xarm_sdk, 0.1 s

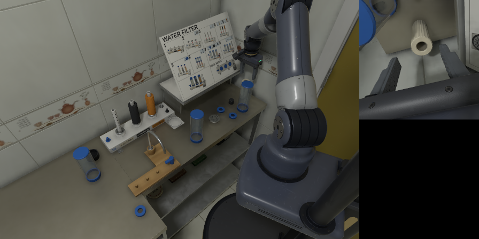R 308 -486 936, -4 -9 -100, 92 -39 0, 64. Base. Camera 141 544 1614, 35 -62 -71, -89 -46 -3
arm.set_servo_cartesian([308.2, -485.7, 935.8, -180.0, 5.7, 67.3])
arm.set_gripper_position(491)
base.move(0.0, 0.0, 0.0)

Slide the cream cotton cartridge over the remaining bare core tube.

arm.set_servo_cartesian([310.0, -489.7, 918.3, -180.2, 6.0, 67.0])
